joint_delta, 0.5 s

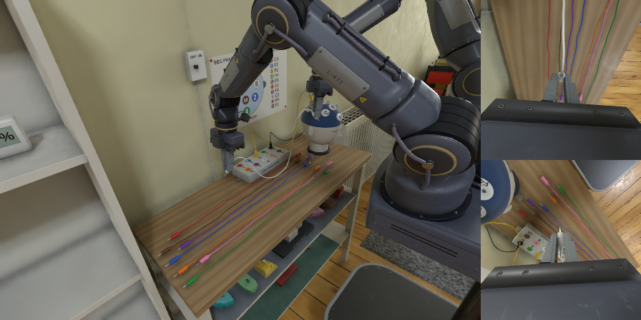R joints -8 35 19 100 -31 55 -8, 450 -56 257, 2 10 -99, -78 62 4, 10. L joints 9 45 3 83 -36 55 -75, 540 305 171, -1 12 -99, -100 -1 1, 10. Torso joints 556. Base. Camera -1 703 577, 66 -56 -50, -68 -73 -9

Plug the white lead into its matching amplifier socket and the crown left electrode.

R748393558476689458288490 L527559586419606519452490
